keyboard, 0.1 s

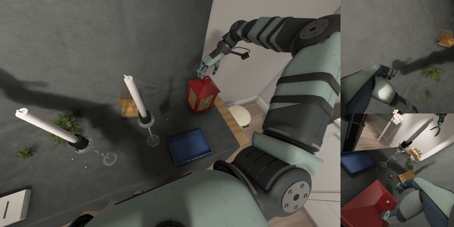R 182 439 482, 1 100 -1, -94 1 -35, 58, tips 13 4 104, 20 74 105, 5 75 105, -8 34 55. L -643 166 87, 0 100 0, 15 0 -99, 81, tips 13 10 103, 18 -89 104, 3 -90 105, -11 -90 102. Base. Head -20 59. Camera 686, 0 86 51, 100 0 0

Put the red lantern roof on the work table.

R> f9 x12 thumb 0 4 0 index 0 -4 0 middle 0 -3 0
